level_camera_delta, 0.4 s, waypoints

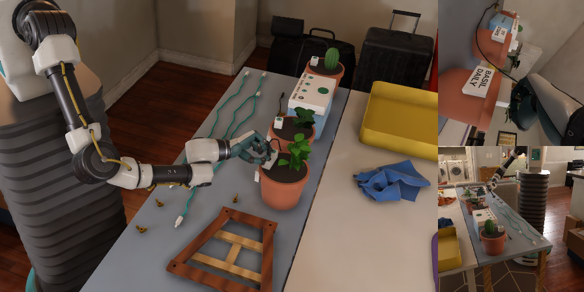R 173 884 1029, 90 31 -32, 39 -21 90, 0, tips 10 39 104, 19 56 107, 6 46 63, -10 43 56, -22 42 50. Base. Camera 1844, 1 63 77, 100 -2 0

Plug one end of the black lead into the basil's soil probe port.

R508500498498500503500t499500500i500500500m500499500r500500500l500500500 B500500500
